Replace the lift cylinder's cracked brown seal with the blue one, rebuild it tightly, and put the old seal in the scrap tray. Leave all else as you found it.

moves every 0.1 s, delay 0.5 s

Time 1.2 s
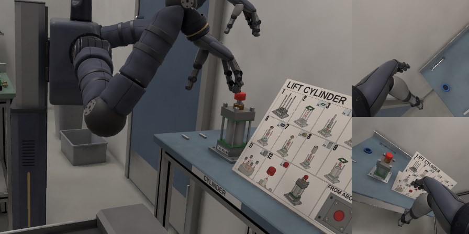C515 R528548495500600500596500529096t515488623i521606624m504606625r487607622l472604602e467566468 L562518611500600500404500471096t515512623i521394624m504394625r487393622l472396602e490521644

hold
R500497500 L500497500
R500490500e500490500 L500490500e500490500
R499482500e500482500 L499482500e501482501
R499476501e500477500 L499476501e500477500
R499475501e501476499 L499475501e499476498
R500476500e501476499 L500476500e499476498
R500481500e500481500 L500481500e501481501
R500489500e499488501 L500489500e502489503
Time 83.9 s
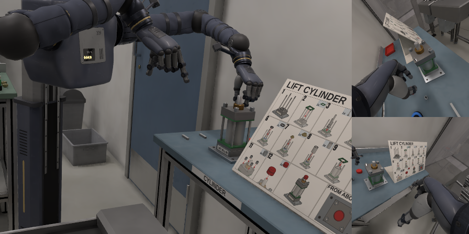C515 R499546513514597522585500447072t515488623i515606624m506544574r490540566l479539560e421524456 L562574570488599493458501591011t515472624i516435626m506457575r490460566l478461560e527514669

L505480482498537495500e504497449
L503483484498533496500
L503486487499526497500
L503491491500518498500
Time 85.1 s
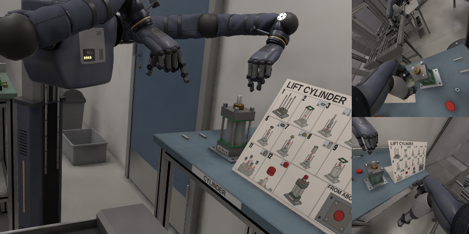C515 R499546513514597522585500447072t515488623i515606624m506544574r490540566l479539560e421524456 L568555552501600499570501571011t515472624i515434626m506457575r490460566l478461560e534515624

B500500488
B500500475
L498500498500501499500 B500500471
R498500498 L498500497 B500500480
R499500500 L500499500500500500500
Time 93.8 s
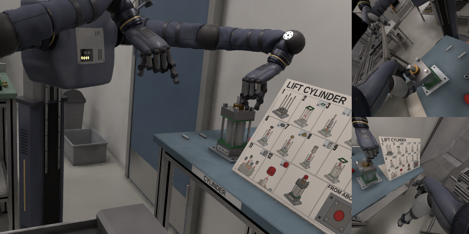C515 R493547507515597521581500441072t515488623i515606624m506544574r490540566l479539560e411524456 L565568541502600495593500536005t515467625i516439626m506457574r490460566l478461559e534525603

Lt501484494i502515494
L500499500500499500500t501484494i502516494m500500497r500500497l501500497
L501499499500487499500i503516494m500500497r500500497l501499497
L500499499499471499500m500500497
L500499499499458500500m500500497r500500497l500500498e513503561
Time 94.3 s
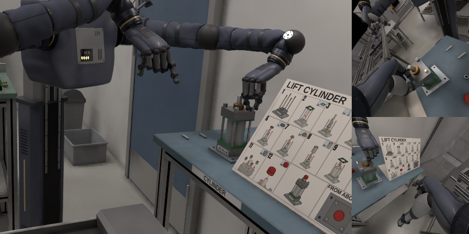C515 R493546507515597521581500441072t515488623i515606624m506544574r490540566l479539560e411524456 L565568541502600495593500536002t515466625i516441626m506456574r490460566l479461559e534525603

L501499500499450500500m500500497l500500498
L501499499499447500500m500500497r500499497e505491554
L501499499499450501500
L502499500499453502500m500500497l500499499e499481529
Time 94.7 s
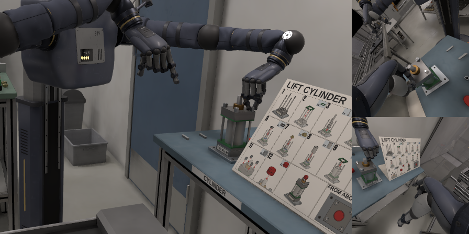C515 R493546506515597521581500441072t515488623i515606624m506544574r490540566l479539560e411524456 L565568541503600496587499548000t516464624i516442625m506456570r490460561l479460555e537526613

L503499500499455504500
L503499501498456506500m500499498r499499499l500499499
L503499501498457507500
L503499502497457507500e497482503
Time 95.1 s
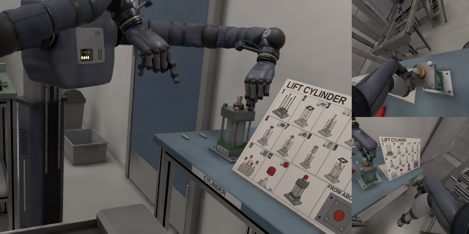C515 R493546507515597521581500441072t515488623i515606624m506544574r490540566l479539560e411524456 L564568541505600499542499591000t516463624i517442625m507456567r490460558l479460553e538524631

L503499503496458506500m500499499r500498499l500499499e498490502
L503499503496465505500e501506499
L502499503497480502500
L502499503499493500500
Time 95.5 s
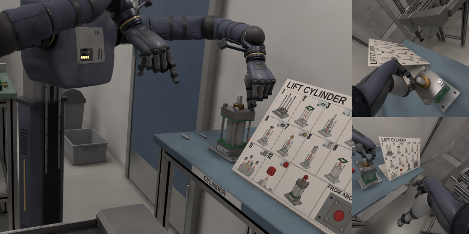C515 R493547506515597521581500441072t515488623i515606624m506544574r490540566l479539560e411524456 L564568541498600499468500595000t516463624i517442625m507456564r490459557l478459552e537516641

hold
hold
L502498502502511498500t500491497i501510496
L501497502504524497500t500499500i500502500
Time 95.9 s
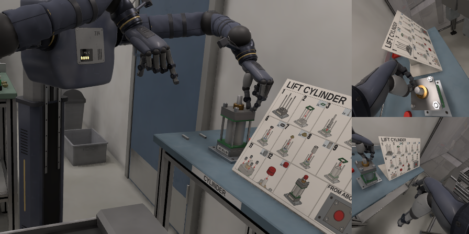C515 R493547506515597521581500441072t515488623i515606624m506544574r490540566l479539560e411524456 L564568540492599490424500565000t516463624i517442625m507454563r490457556l478458551e537515641

L501496502504534495500t500501500i500499500
L501495501503541493500t499503500i500498500
L500496501502544492500t499504499i500498499
L499499500501545492500t499503500
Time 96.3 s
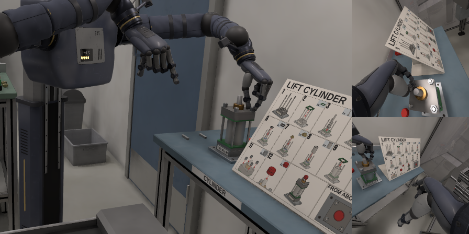C515 R493547506515597521581500441072t515488623i515606624m506544574r490540566l479539560e411524456 L564568540493599490424500565000t516463624i517442625m507454563r490457556l478458551e537515641

L499500500500546493500
L499500500500547496500i500499500
L500501500500548498500m500500501r500501501l500500501
L500502500500549500500t500501500m500501504r500501502l500501501
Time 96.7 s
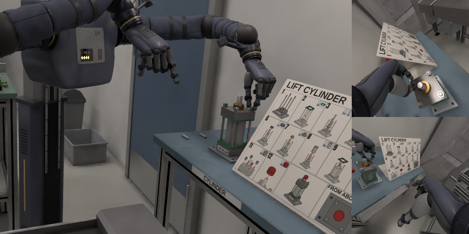C515 R493546507515597521581500441072t515488623i515606624m506544574r490540566l479539560e411524456 L565567541497600498459500591004t517465624i516439626m507454563r490457556l478458551e537518642

L500503500500549500500t499501500i499499500m500502507r500502506l501502505
L500503500501546500500t499502500m500501504r500500505l500501503
L500503500501540500500m500502505r500501503l501502504
L500501500501524500500m500501504r500500502l501502503
